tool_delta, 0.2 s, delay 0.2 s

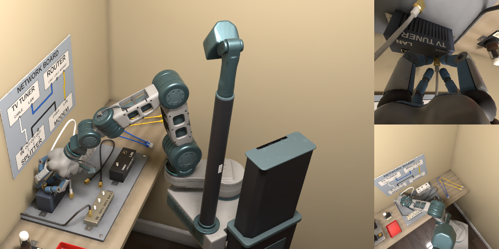R -388 1192 1197, -59 81 -4, -51 -41 -75, 28, tips 0 -24 157, 23 0 158, 0 23 157, -23 0 157. Base. Camera 1312, 4 61 79, 100 -7 0

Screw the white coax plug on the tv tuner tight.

R500496503467533438499t500500500i501500500m500500500r500500500 B500500500
